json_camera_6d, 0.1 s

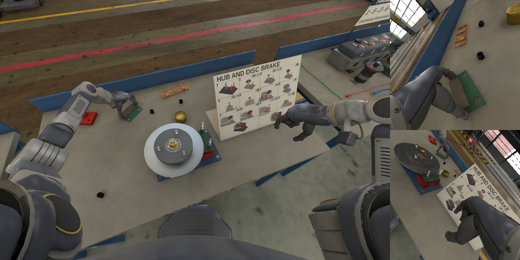R 312 7 523, 1 54 84, -70 -60 39, 34, tips 15 13 125, 15 81 126, 6 43 74, -10 41 66, -22 39 60. L -358 -110 825, 0 54 84, -50 73 -47, 96, tips 15 9 124, 23 -102 125, 6 -102 126, -10 -40 66, -21 -39 60. Base. Head 0 57. Camera 654, 0 -54 -84
{"right": {"position": [0.312, 0.007, 0.523], "rotation": [-0.710, 0.596, -0.376, -0.705, -0.596, 0.386], "gripper": 0.034, "thumb": [0.015, 0.013, 0.125], "index": [0.015, 0.081, 0.126], "middle": [0.006, 0.043, 0.074], "ring": [-0.010, 0.041, 0.066], "little": [-0.022, 0.039, 0.060]}, "left": {"position": [-0.358, -0.110, 0.825], "rotation": [0.866, 0.422, -0.270, -0.500, 0.730, -0.466], "gripper": 0.096, "thumb": [0.015, 0.009, 0.124], "index": [0.023, -0.102, 0.125], "middle": [0.006, -0.102, 0.126], "ring": [-0.010, -0.040, 0.066], "little": [-0.021, -0.039, 0.060]}, "base": [0.000, 0.000, 0.000], "head": [0.002, 0.999]}

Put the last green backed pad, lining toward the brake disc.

{"right": {"position": [0.311, 0.007, 0.523], "rotation": [-0.710, 0.595, -0.377, -0.705, -0.596, 0.386], "gripper": 0.034, "thumb": [0.015, 0.012, 0.125], "index": [0.015, 0.081, 0.125], "middle": [0.006, 0.043, 0.074], "ring": [-0.010, 0.041, 0.066], "little": [-0.021, 0.039, 0.060]}, "left": {"position": [-0.358, -0.110, 0.825], "rotation": [0.866, 0.422, -0.270, -0.500, 0.730, -0.466], "gripper": 0.088, "thumb": [0.015, 0.004, 0.124], "index": [0.023, -0.097, 0.125], "middle": [0.006, -0.099, 0.125], "ring": [-0.011, -0.040, 0.066], "little": [-0.020, -0.039, 0.060]}, "base": [0.000, 0.000, 0.000], "head": [0.001, 0.999]}
